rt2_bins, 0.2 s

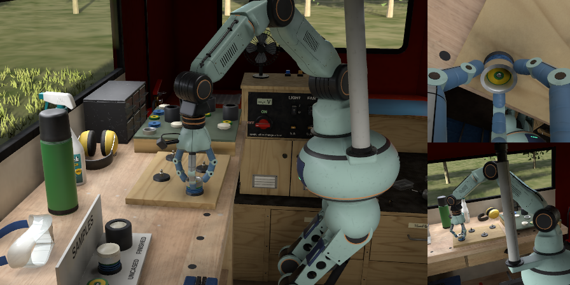R 370 433 61, 0 -1 -100, 4 -100 1, 44, tips 0 -30 146, 26 14 146, -26 16 146. Base. Camera 184 1693 609, 10 -94 -33, -99 -11 0

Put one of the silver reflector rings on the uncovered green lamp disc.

0 128 128 128 128 128 128 162 128 125 128 129 129 128 126 129 128 128 128 128
